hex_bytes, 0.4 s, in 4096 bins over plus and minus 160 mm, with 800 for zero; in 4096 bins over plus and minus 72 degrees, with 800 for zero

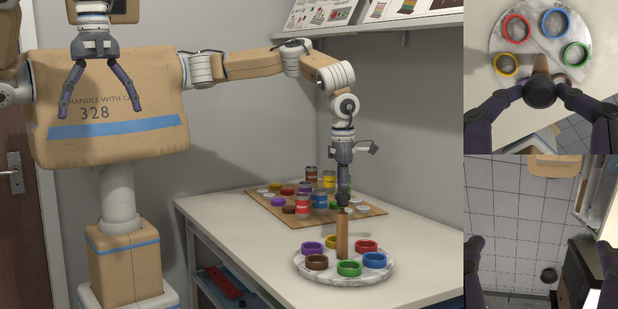R -264 99 962, 0 100 0, 88 0 48, 126, tips 0 -74 146, 0 74 147. L 270 377 1203, 0 100 0, -11 0 -99, 33, tips 0 24 145, 0 -25 146. Base. Camera 568, -1 21 98, 100 4 0

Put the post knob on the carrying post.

8008008008008008000008008008008008008007FD80489F800800800DB3800800800800800800800800800
